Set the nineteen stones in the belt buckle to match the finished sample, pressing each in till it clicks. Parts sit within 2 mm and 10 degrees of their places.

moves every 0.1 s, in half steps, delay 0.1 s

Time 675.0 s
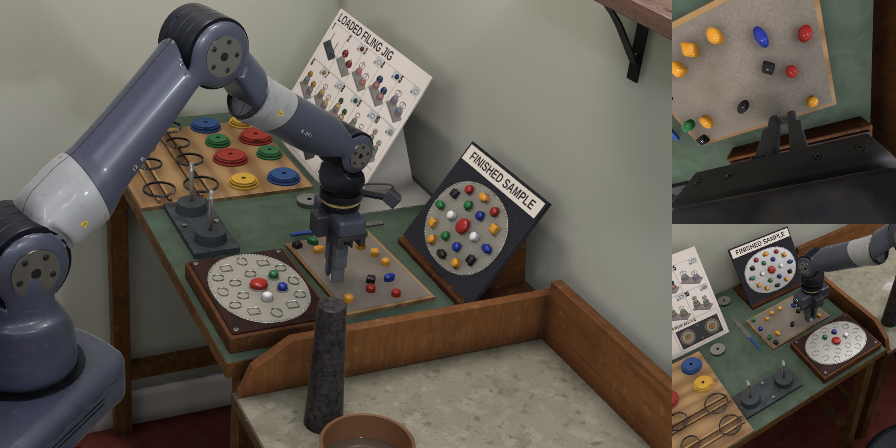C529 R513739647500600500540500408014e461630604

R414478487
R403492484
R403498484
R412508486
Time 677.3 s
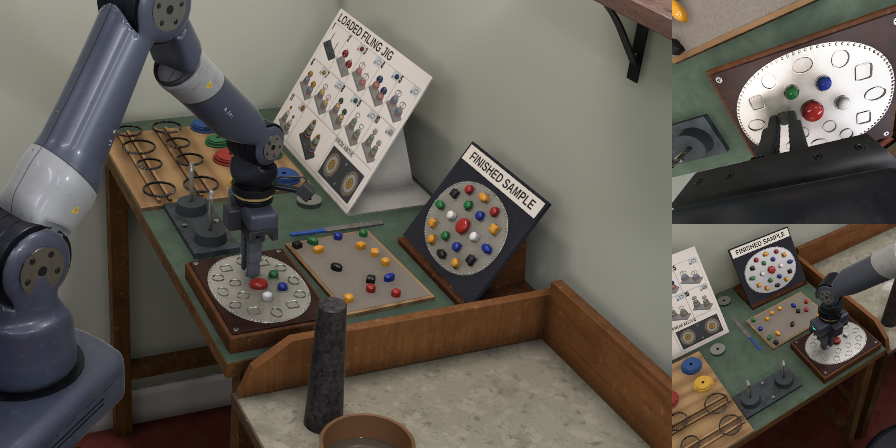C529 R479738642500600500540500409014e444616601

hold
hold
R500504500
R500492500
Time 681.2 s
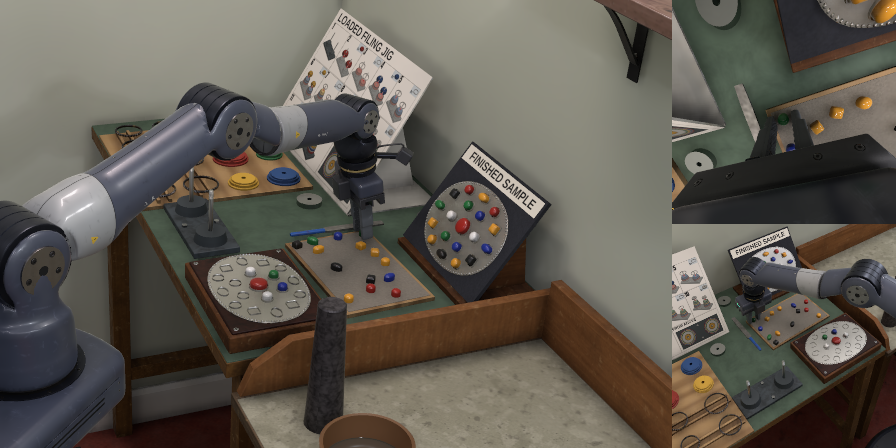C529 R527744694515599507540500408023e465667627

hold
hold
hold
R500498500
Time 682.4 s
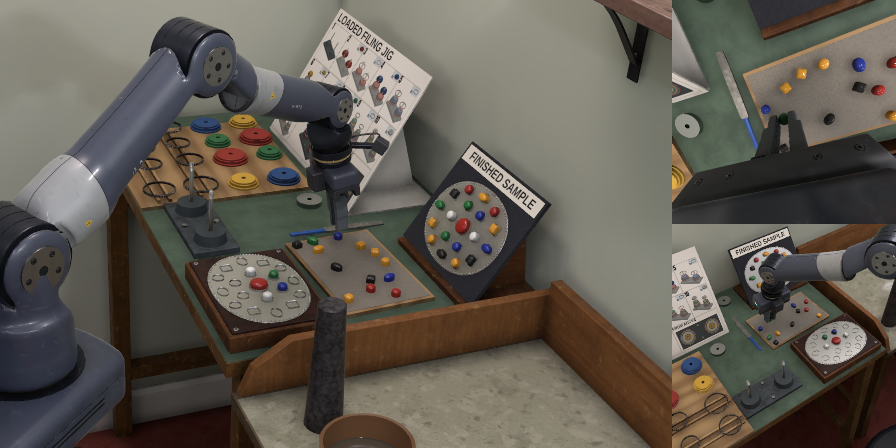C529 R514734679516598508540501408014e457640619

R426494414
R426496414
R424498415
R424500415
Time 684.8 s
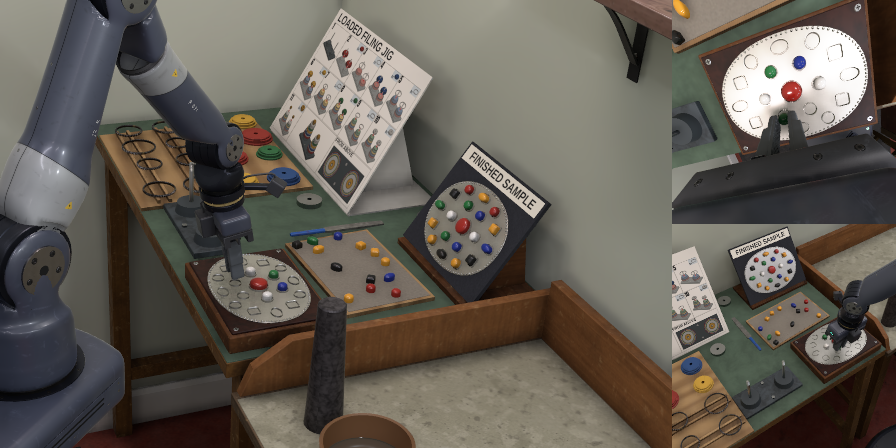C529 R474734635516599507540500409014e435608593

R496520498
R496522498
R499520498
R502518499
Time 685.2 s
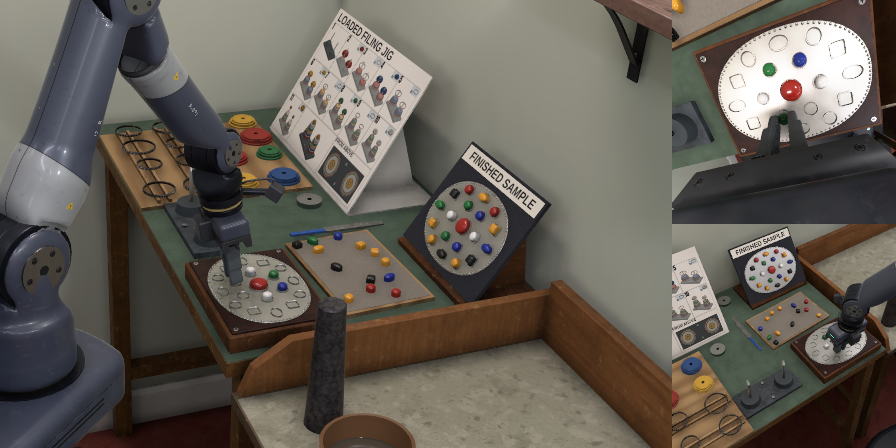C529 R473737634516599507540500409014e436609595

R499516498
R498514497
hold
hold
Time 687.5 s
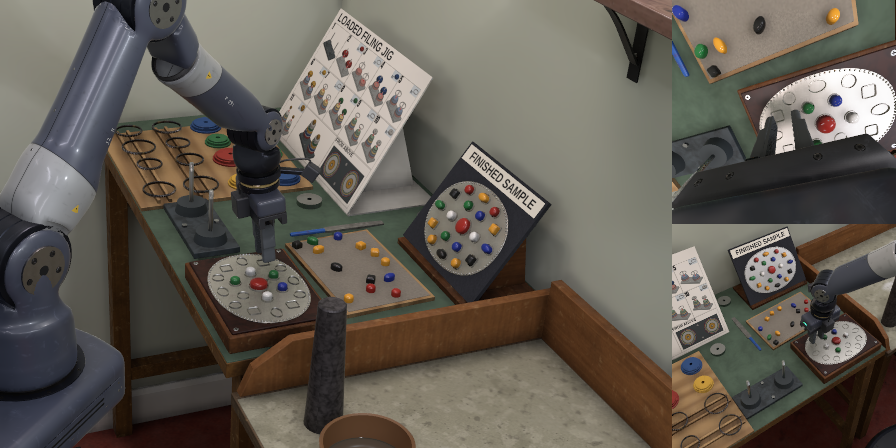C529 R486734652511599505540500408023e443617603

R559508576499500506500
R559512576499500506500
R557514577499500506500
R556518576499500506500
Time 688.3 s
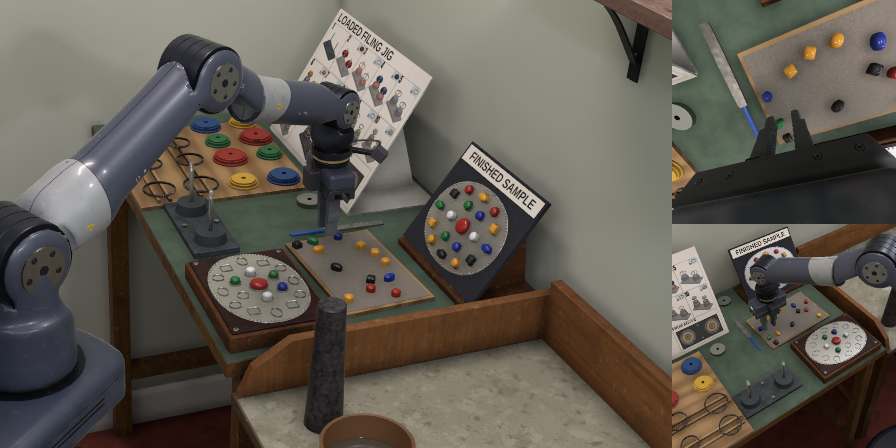C529 R511739684501600500540500408023e460650623

R516514523501500502500
R508508509
hold
hold
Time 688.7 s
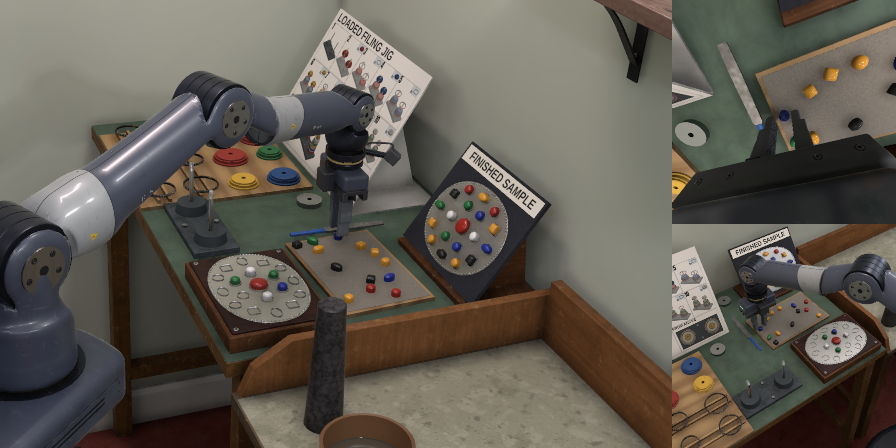C529 R516742690500600500540500408023e463663627

hold
hold
R499498498
R499496498
R499496498
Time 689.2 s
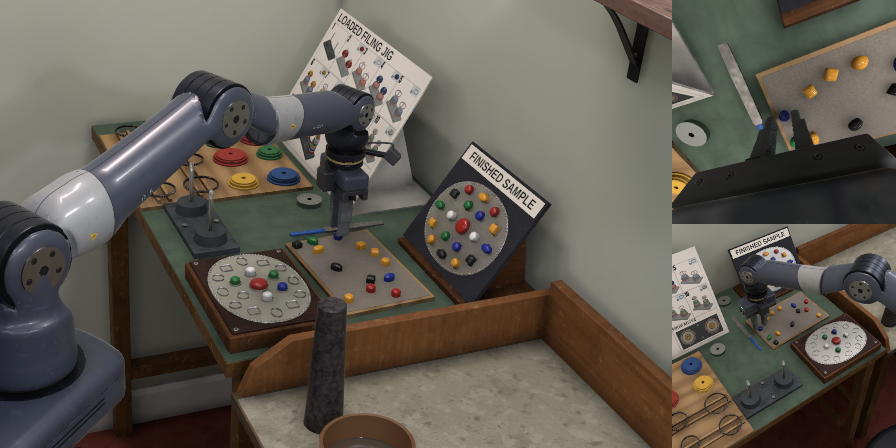C529 R516741690500600500540500408023e463663627

hold
hold
hold
R499512498
R499520498
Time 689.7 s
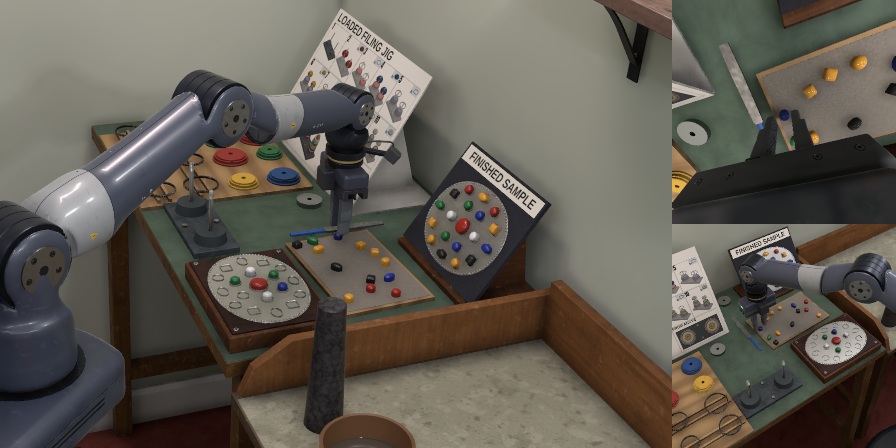C529 R516741690500600500540500408023e463662627

R499518498
R499510498
hold
R499502498
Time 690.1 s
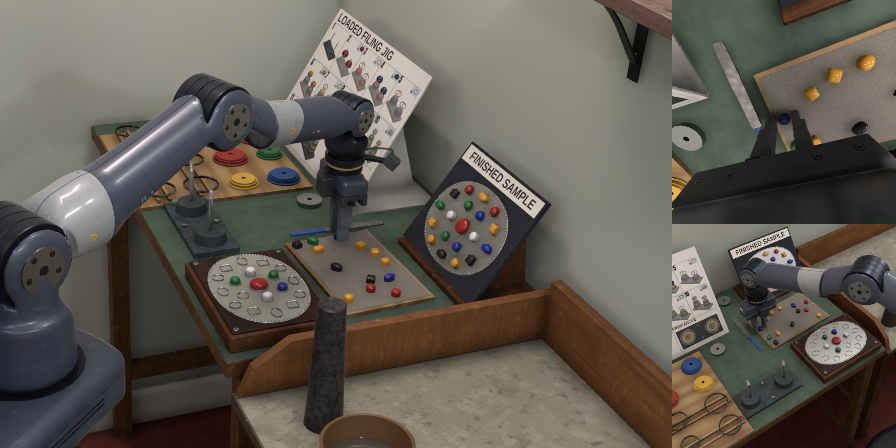C529 R516744690500600500540500408023e463664627

R499502498500500500477
hold
R499500498
hold
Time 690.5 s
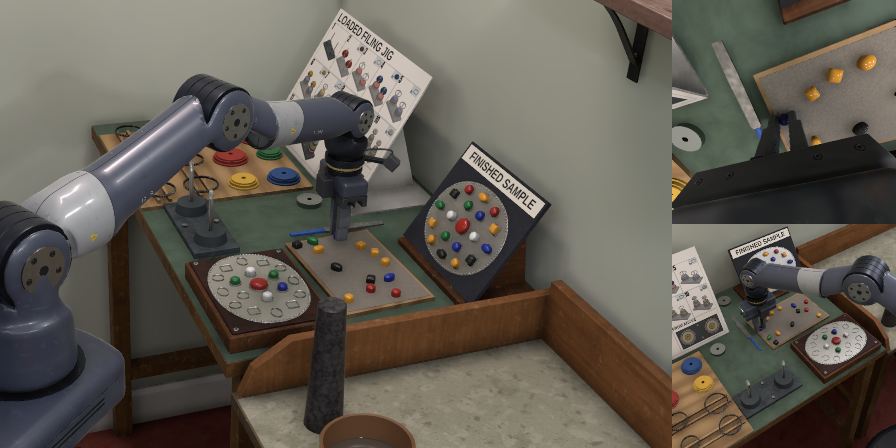C529 R516745690500600500540500408015e464664627

R499498498
R499484498
R497470495
R487464475
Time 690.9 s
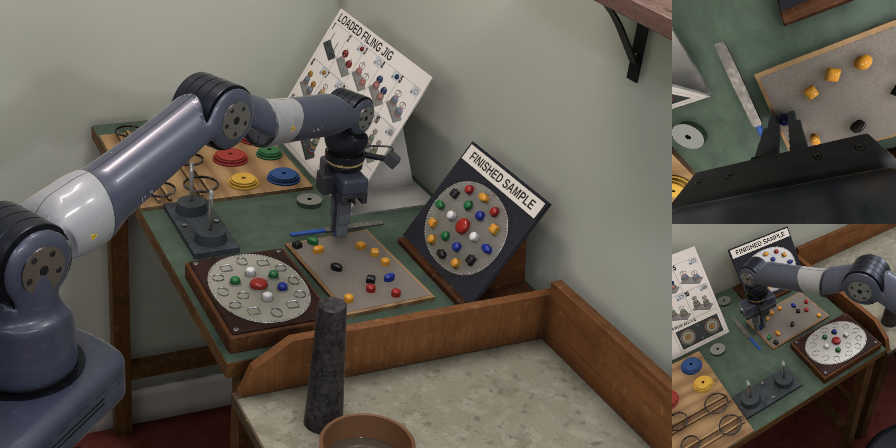C529 R516742690500600500540500408014e463663627

R472468451
R459470429
R452474415
R449480409
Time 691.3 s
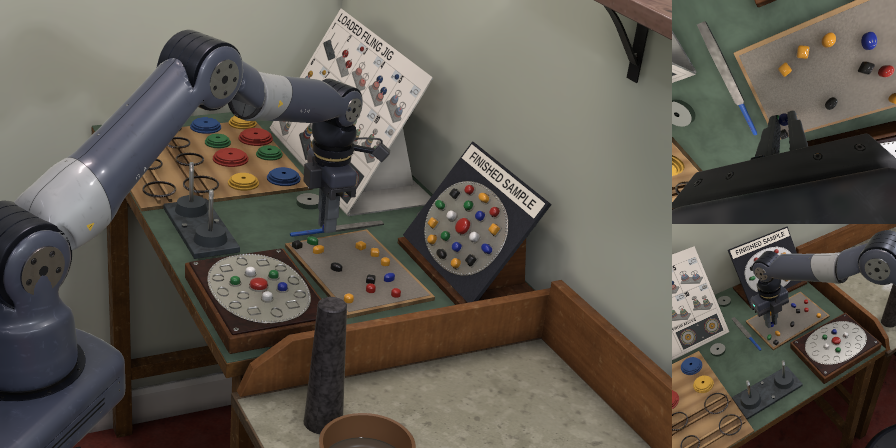C529 R509735678500600501540501408014e459646621

R448488408
R447494406
R447498406
R447500406
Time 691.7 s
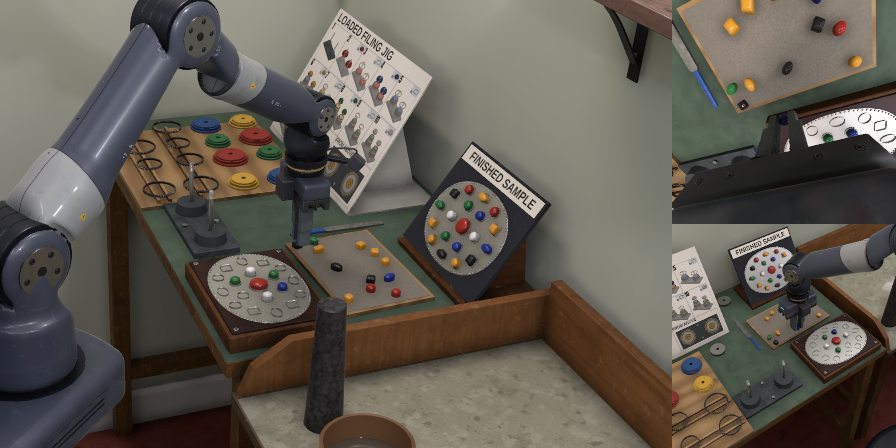C529 R497733659500600501540501408014e452627609

R448500408
R446500409
R447506410
R453508416
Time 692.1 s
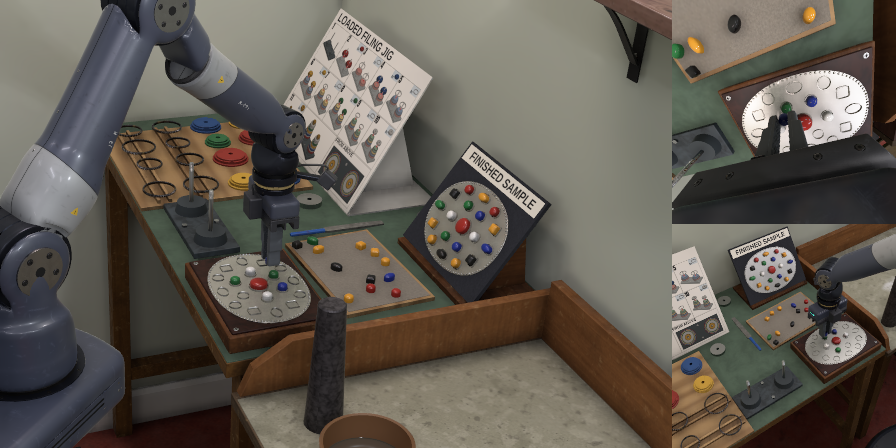C529 R486732639500600501540501408014e445615598

R460510428
R472516451
R484518470
R493514488
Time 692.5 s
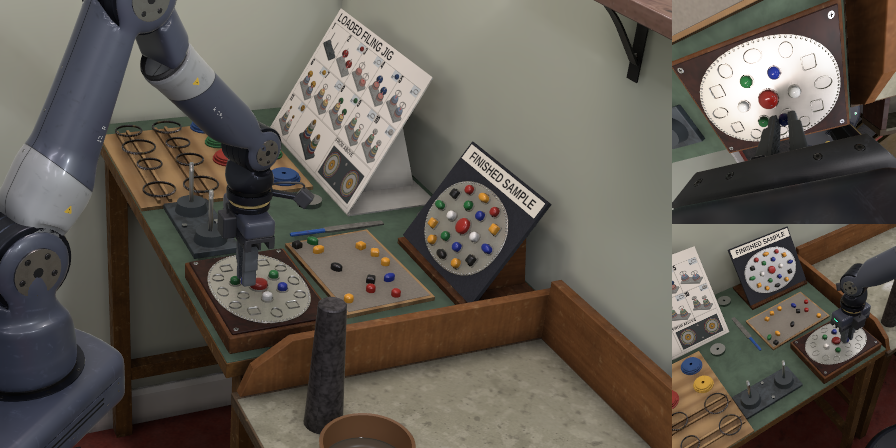C529 R478733626500600501540500408014e441609591

hold
hold
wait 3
R502510499
R502512499
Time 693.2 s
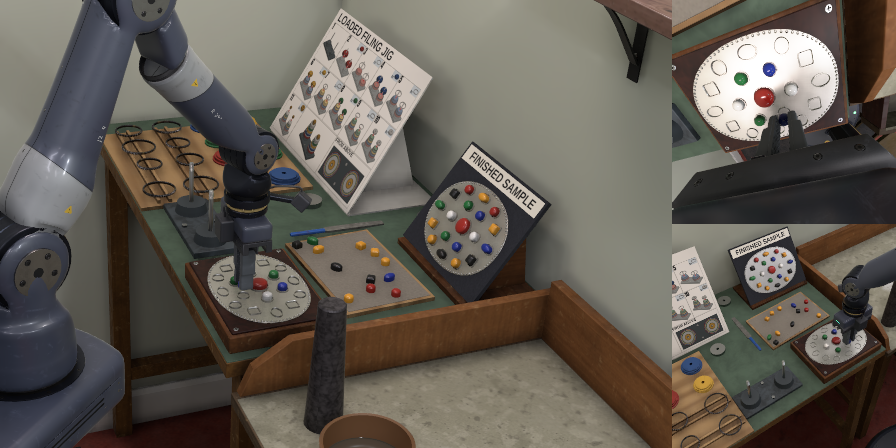C529 R477734625500600500540500408014e441609590

hold
hold
hold
R499514498
R499520498
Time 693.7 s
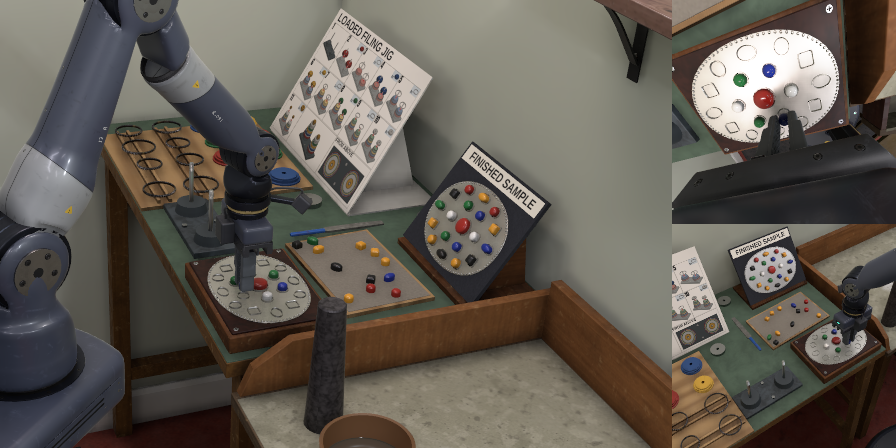C529 R478735625500600500540500408014e441610591

R499522498
R499522498
R500520500
R500516500
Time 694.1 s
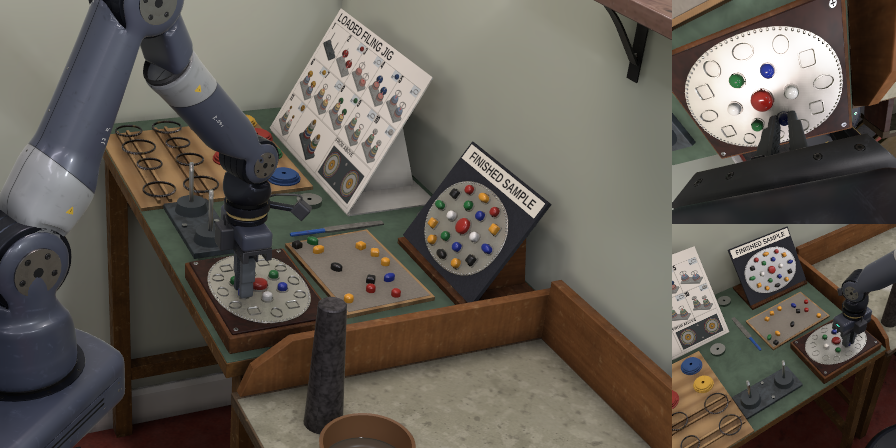C529 R478738625500600500540500408014e443611592

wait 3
R499512498
R499510498500500500514
R499510498500500500506
hold
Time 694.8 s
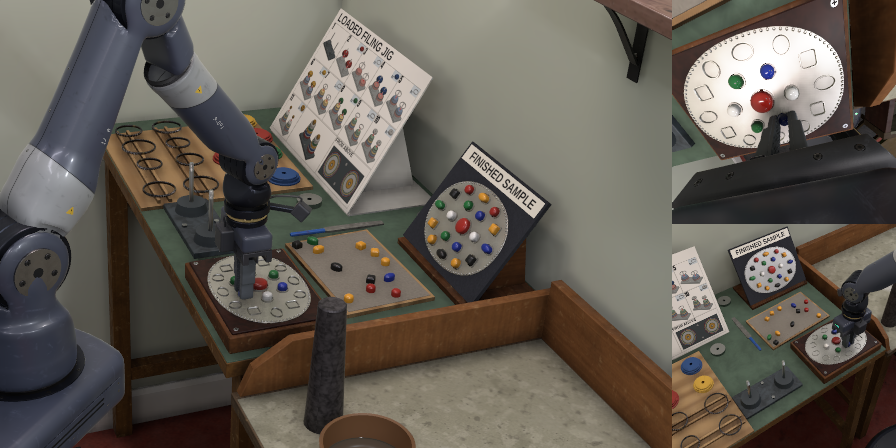C529 R478738625500600500540500408015e443611592

hold
R500504500
R500492500
R504480502
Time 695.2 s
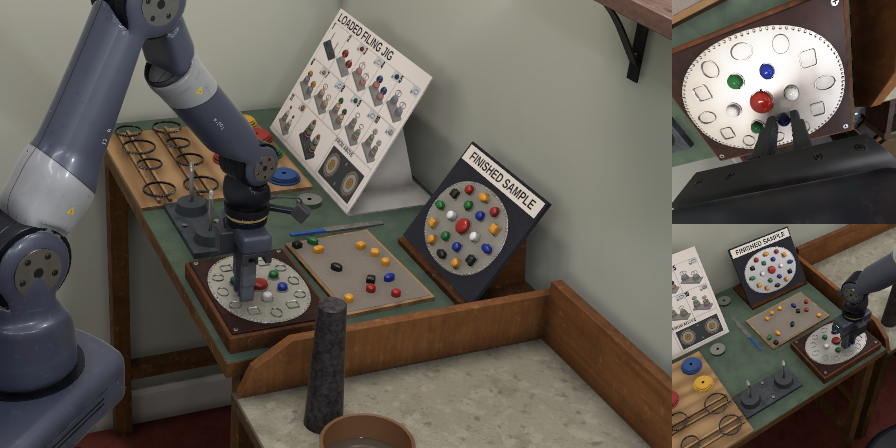C529 R478738625500600500540500408021e443611593

R522482520500506500500
R542494542500512500500
R560504559500514500500
R570506567500514500503
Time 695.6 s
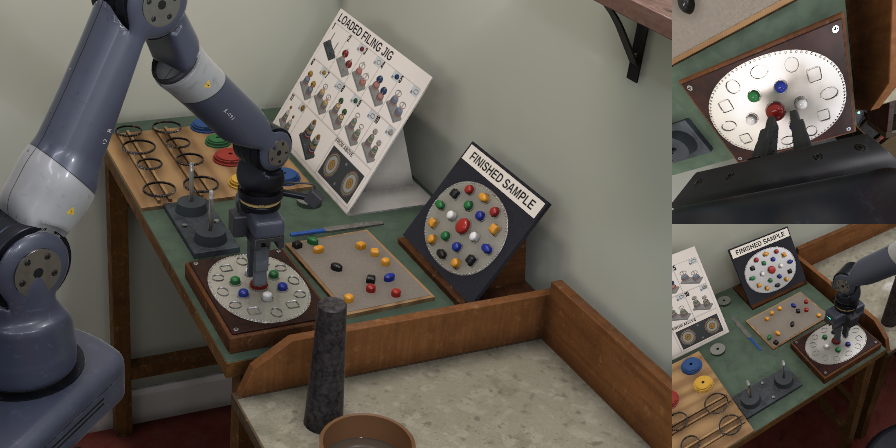C529 R484734632500600500535500406020e443612593

R574508570500514500500
R574508570500514500500
R575508571500514500500
R575508571500514500500
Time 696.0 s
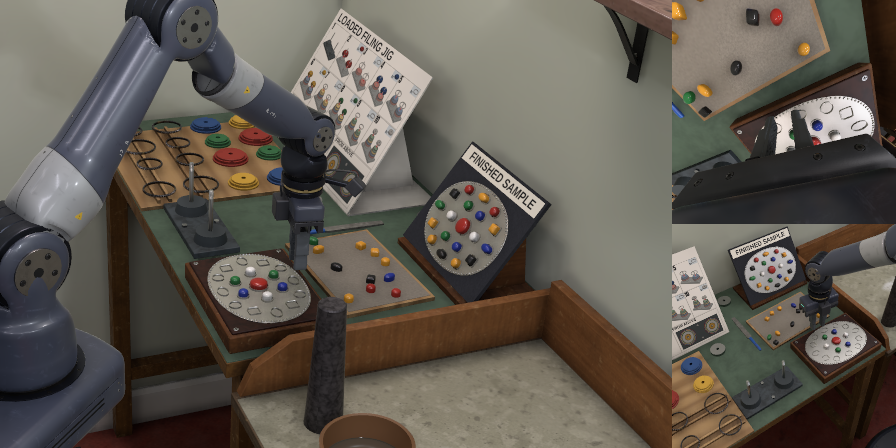C529 R500734647500600500525500403023e452621602

R573512572502514499500
R573514572502514499500
R572518571502514499500
R573522568501514497500
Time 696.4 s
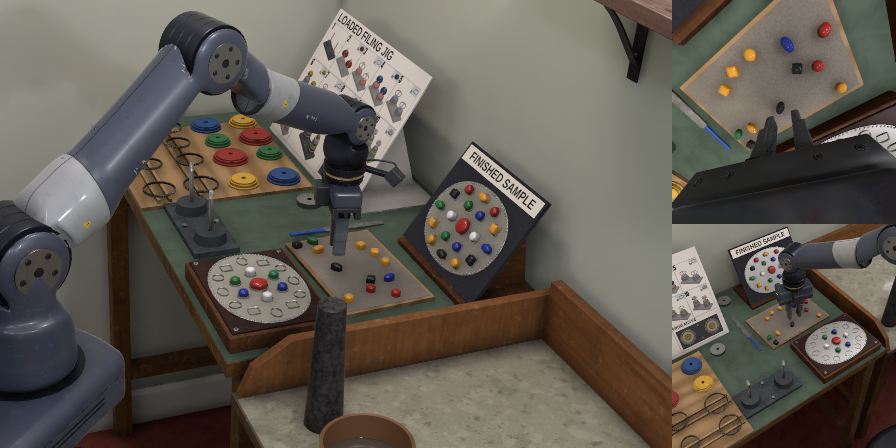C529 R516735662499600500514500401023e462636611

R566524561501514497500
R554520553502514499500
R538518538502510499500
R523514521
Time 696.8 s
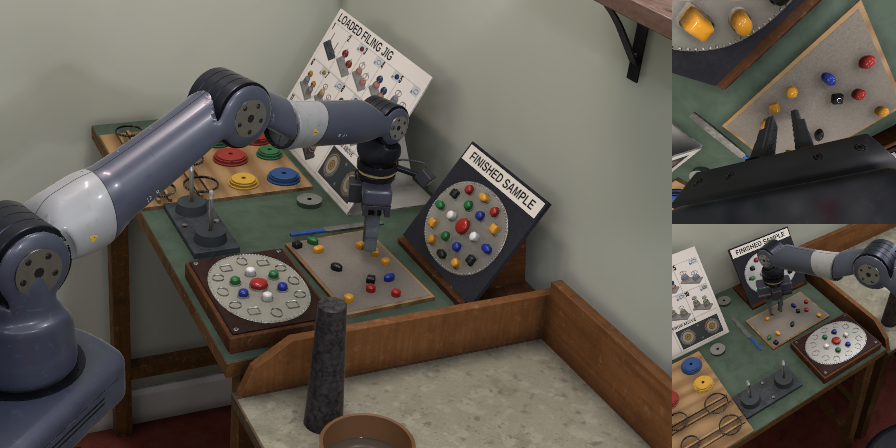C529 R530740675499600499504499400023e470658619

R511508510502502499500
hold
hold
hold
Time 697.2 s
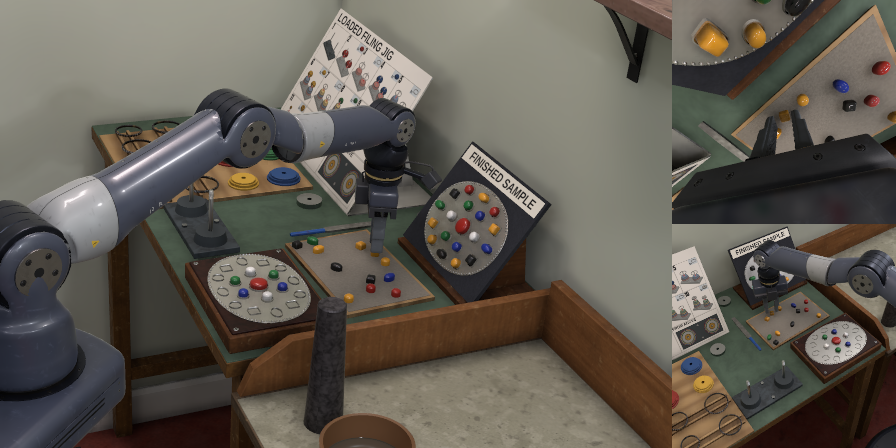C529 R532742677500600500502500400023e472667620

hold
hold
R499498498
R498494497
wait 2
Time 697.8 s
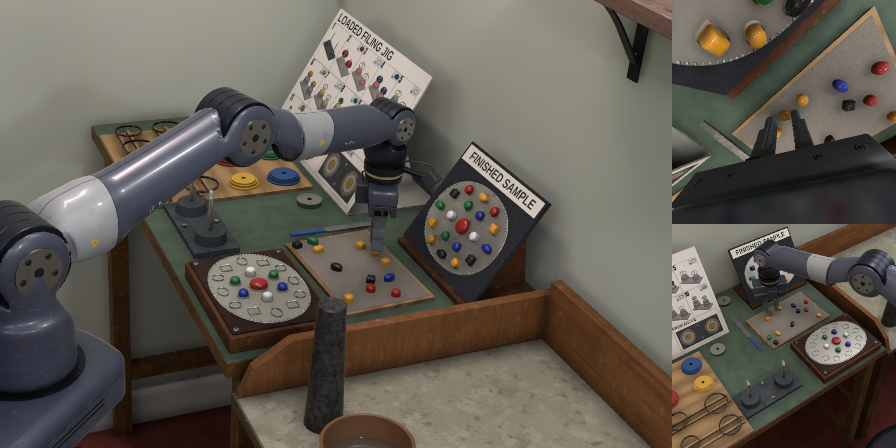C529 R532741677500600500502500400023e472666620

hold
R497512499
R497520499
R497518499
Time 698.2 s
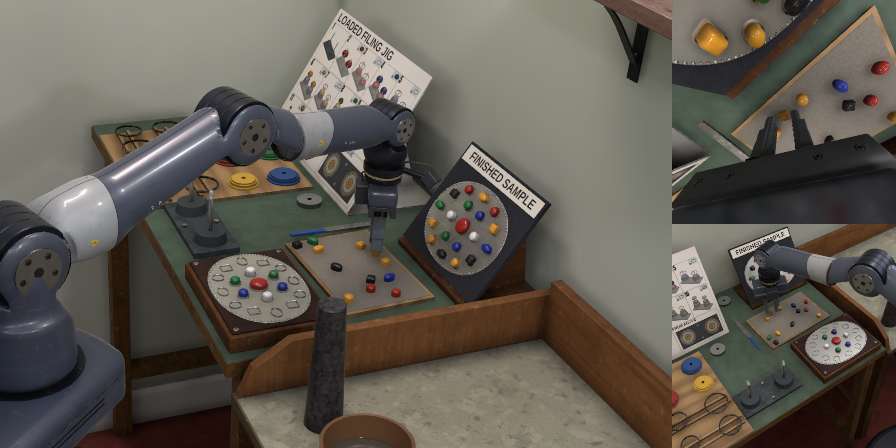C529 R532742677500600500502500400023e472666620

R499510498
hold
hold
R499500498500500500477
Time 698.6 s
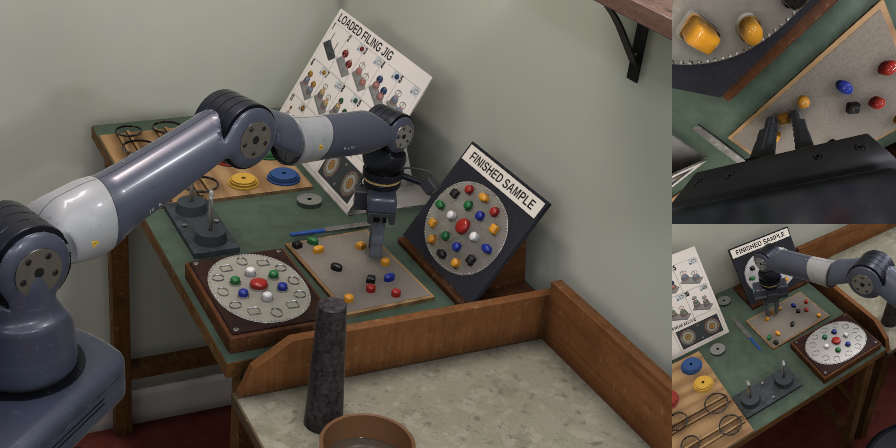C529 R532744677500600500502500400023e472667621

hold
hold
hold
R499498498
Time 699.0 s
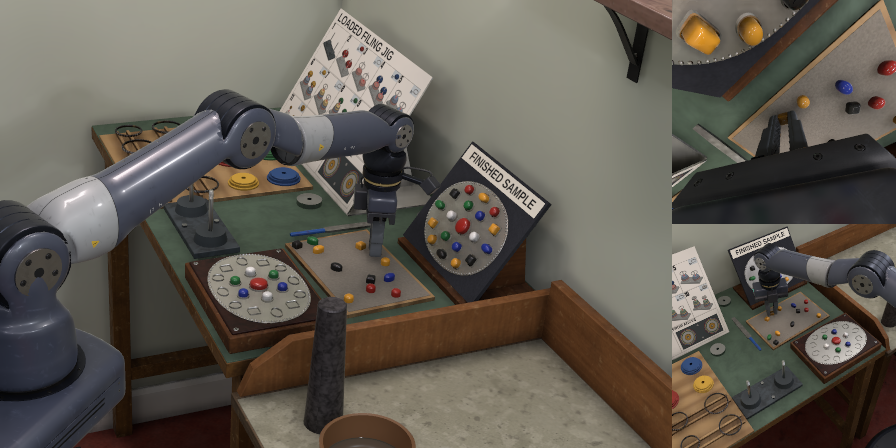C529 R532744677500600500502500400014e472667621

R499486498
R497472495
R484466474500494500500
R467468447500486500500
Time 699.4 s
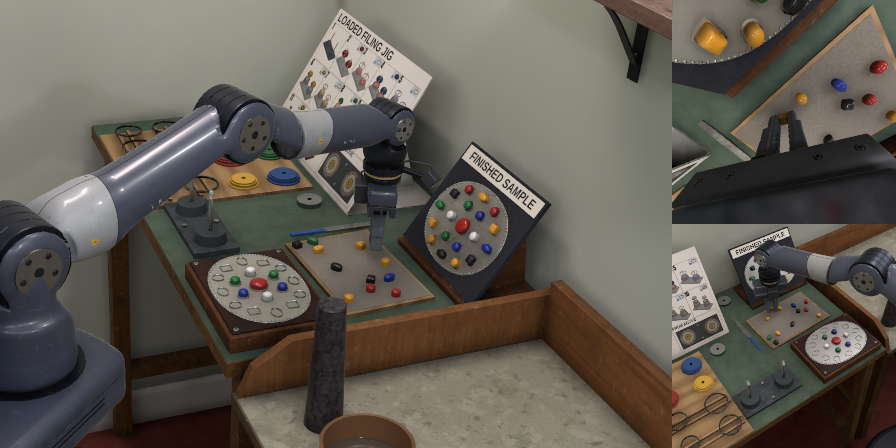C529 R531740676500600500503500400014e472665620

R455472424500484500500
R448476412500484500500
R445482407500484500500
R442486406498484501500
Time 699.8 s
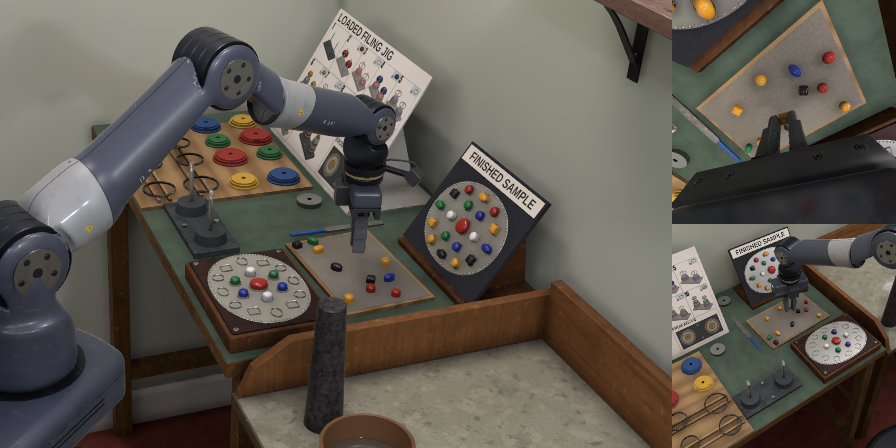C529 R522734660501600501515501401014e466641611

R442492406498484501500
R444496405498484501500
R444498405498482501500
R445498407498482501500
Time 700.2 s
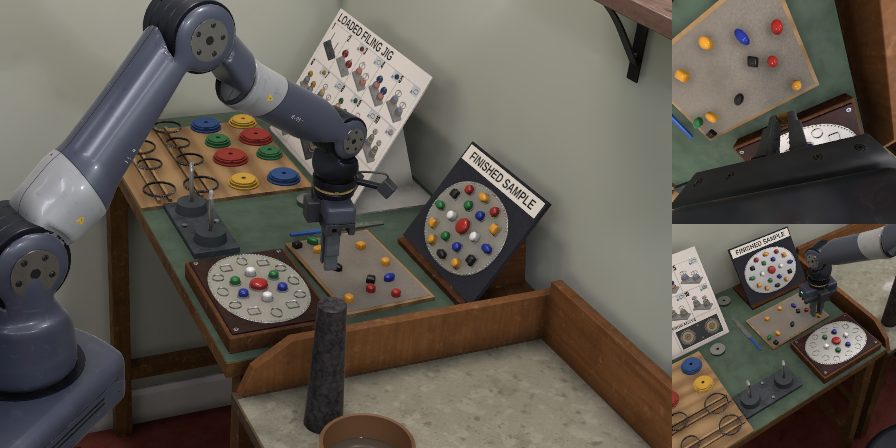C529 R509733640500600500527500404014e458624600

R447506415498484501500
R455510427498486501500
R468514449500488500500
R481518469
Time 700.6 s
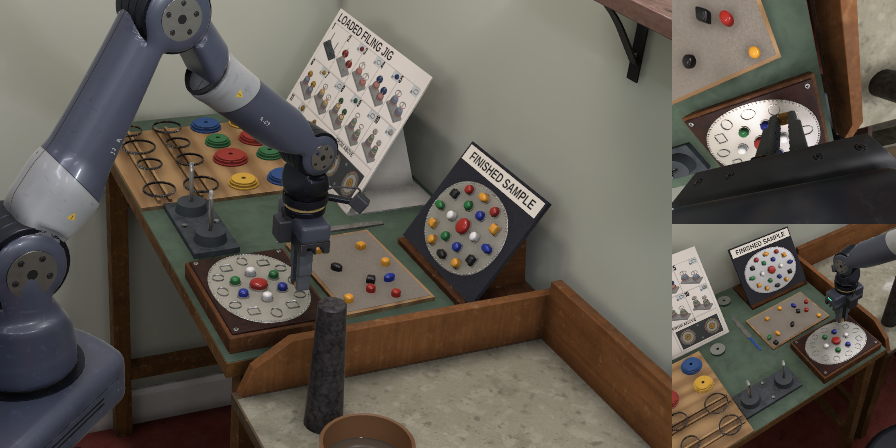C529 R499732623500600500538500408014e451615590

R492516486
hold
hold
R500506500500498500500
hold
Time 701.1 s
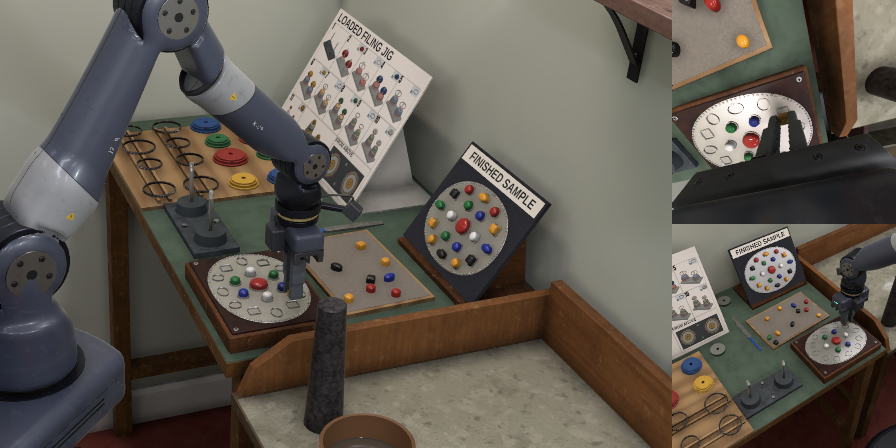C529 R497734621500600500540500408014e451614589

hold
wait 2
R500508500
R502510499
R502510499
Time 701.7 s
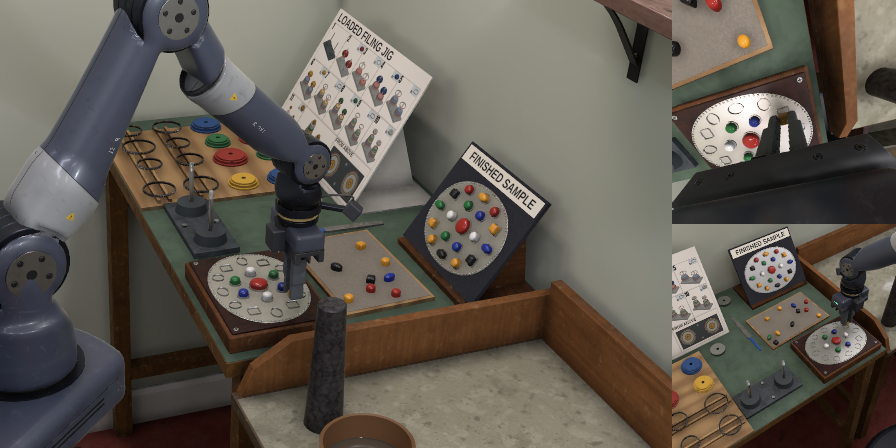C529 R497734621500600500541500409014e451614589

hold
hold
R497514499
R497520499
R497522499
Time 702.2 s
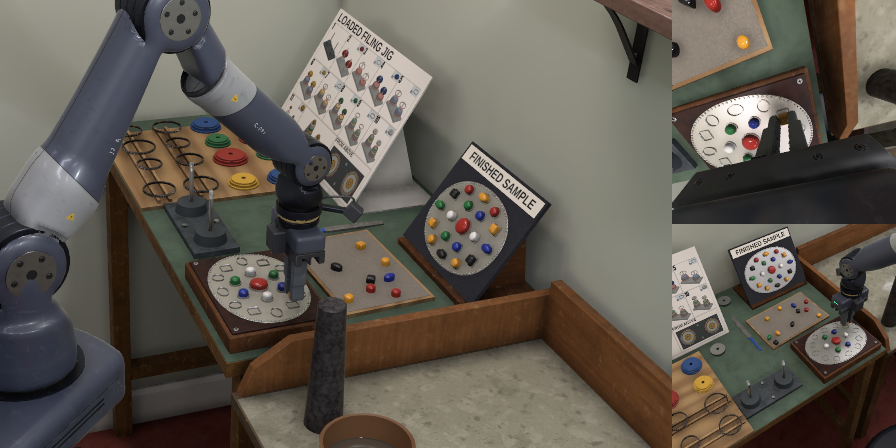C529 R497735621500600500541500409014e451614589

R499522498500502500500
R499520498
R499516498
R499516498
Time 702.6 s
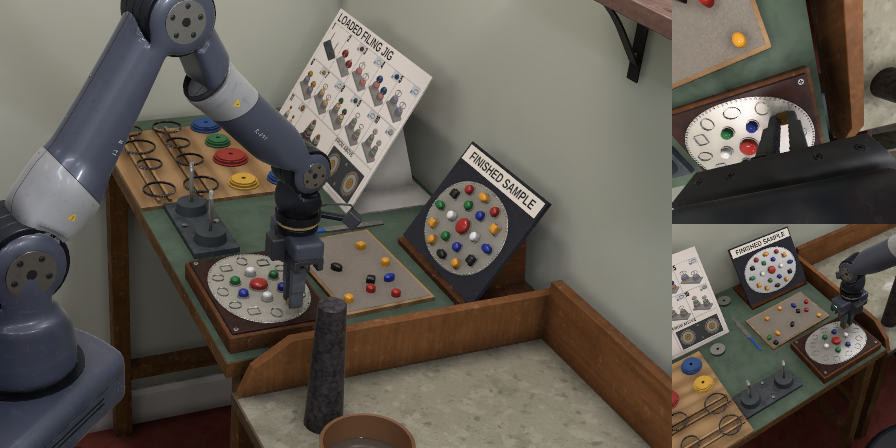C529 R497738621500600500540500408014e453615590

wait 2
R499514498
R499510498500500500514
R499510498500500500505
R499506498
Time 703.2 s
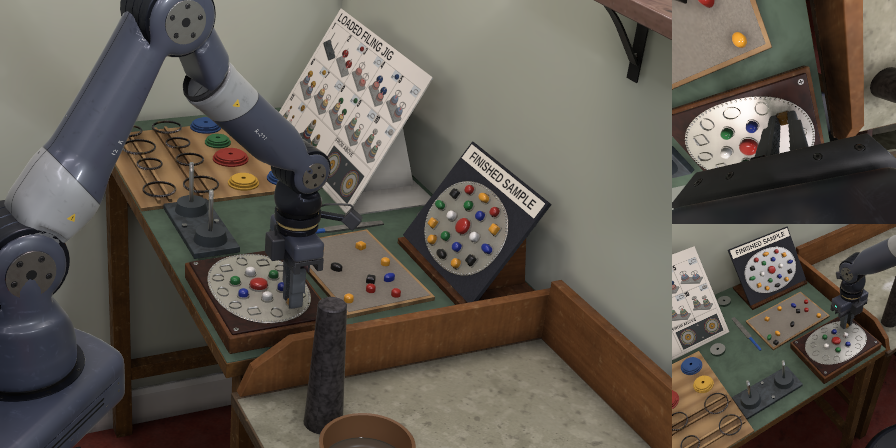C529 R497738621500600500540500408019e453615590

R499492498
R502480503500498500500
R523484521500494500500
R547496542500488500500
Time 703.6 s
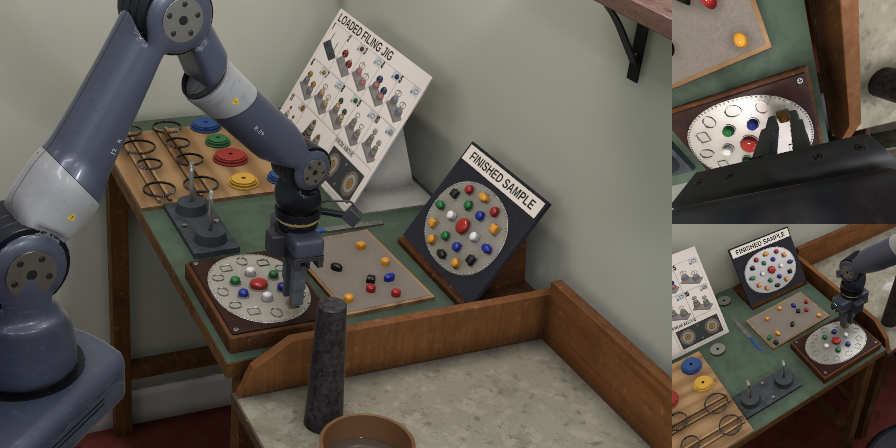C529 R497735621500600500540500409019e451614590

R566504558500486500500
R574508567500484500505
R579510571500484500500
R578514569500486500500
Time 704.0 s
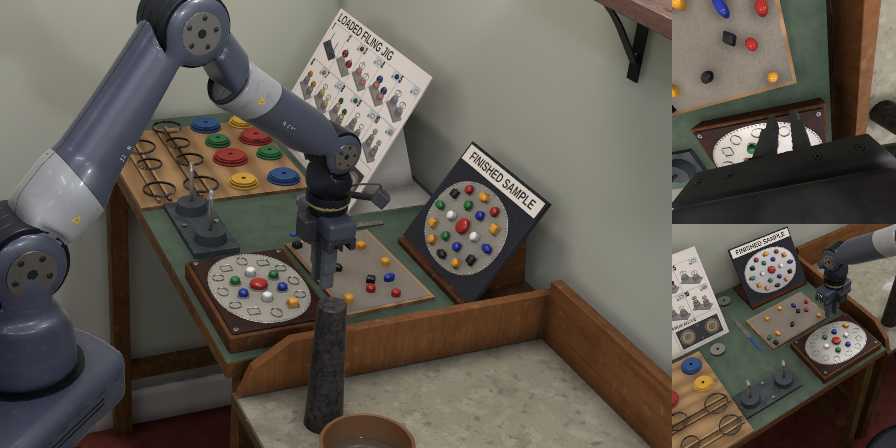C529 R510734632500600500549500413021e458622596

R578518569502486499500
R575524569502484499500
R566528561502484499500
R558530551502486499500
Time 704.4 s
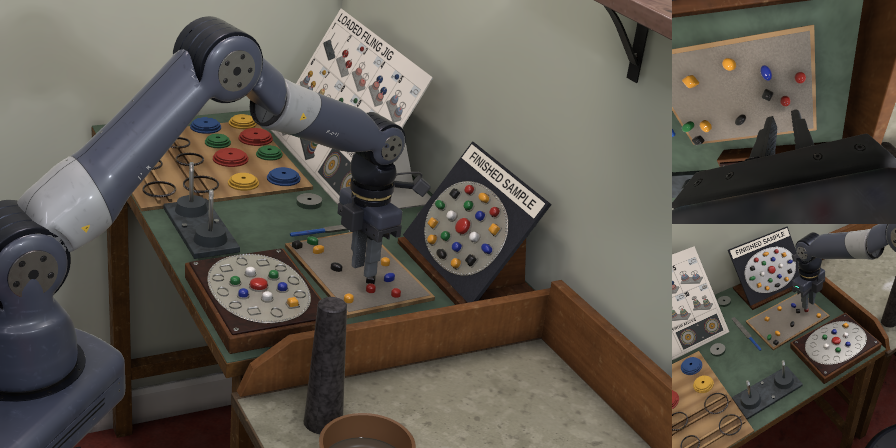C529 R528736647500600500559500419024e468637604

R540524534502490499500
R524516520
R511508510502498499500
hold
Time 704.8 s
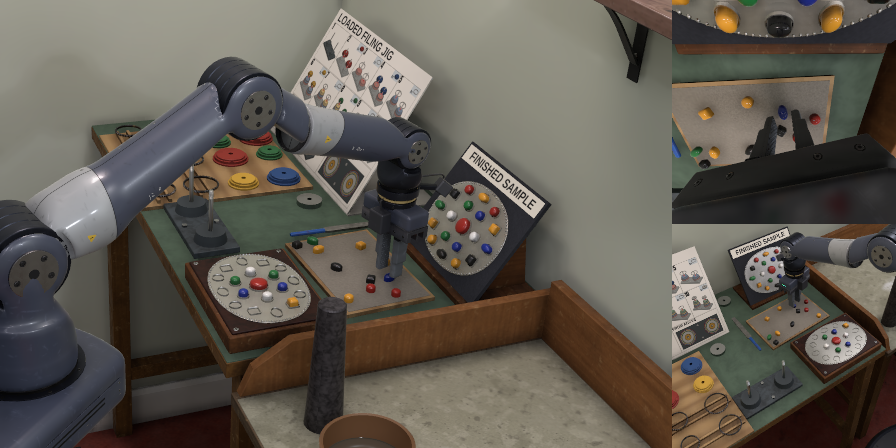C529 R537741656500600500565500424024e475651609

hold
hold
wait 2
R499498498
R498496497
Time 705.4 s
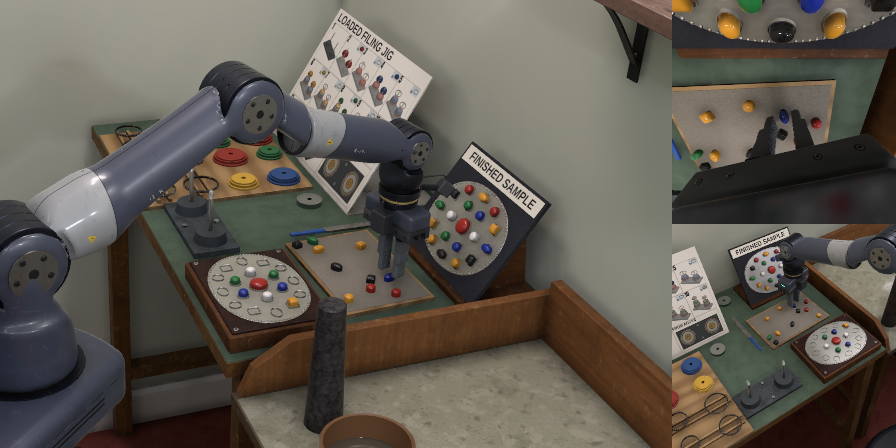C529 R538742656500600500565500424024e475652610

hold
R497500499
hold
hold
